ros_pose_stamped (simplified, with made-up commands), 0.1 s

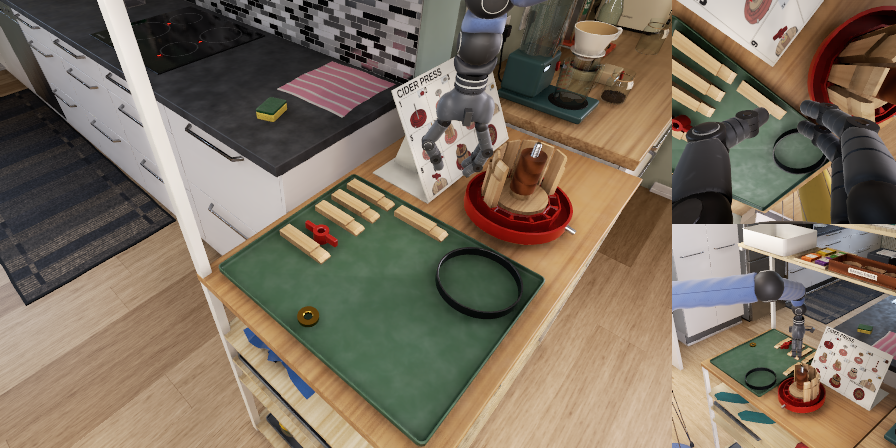R 817 -335 173, -1 0 -100, -63 -77 1, 39, tips 0 -32 177, 15 31 178, -15 30 178. Base. Camera 295 296 736, 61 -38 -69, -53 -85 -1
pose: {position: {x: 0.8171, y: -0.3351, z: 0.1730}, orientation: {x: 0.941, y: -0.337, z: -0.005, w: 0.002}}
gripper: {position: 0.0394}
thumb: {thumb_x: 0.0000, thumb_y: -0.0317, thumb_z: 0.1766}
index: {index_x: 0.0152, index_y: 0.0305, index_z: 0.1782}
middle: {middle_x: -0.0152, middle_y: 0.0300, middle_z: 0.1784}
base: {forward: 0.0000, left: 0.0000, turn_left: 0.000}

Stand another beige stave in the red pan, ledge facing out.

pose: {position: {x: 0.8208, y: -0.3024, z: 0.1364}, orientation: {x: 0.992, y: -0.130, z: 0.000, w: 0.000}}
gripper: {position: 0.0397}
thumb: {thumb_x: 0.0000, thumb_y: -0.0315, thumb_z: 0.1765}
index: {index_x: 0.0152, index_y: 0.0309, index_z: 0.1781}
middle: {middle_x: -0.0152, middle_y: 0.0302, middle_z: 0.1783}
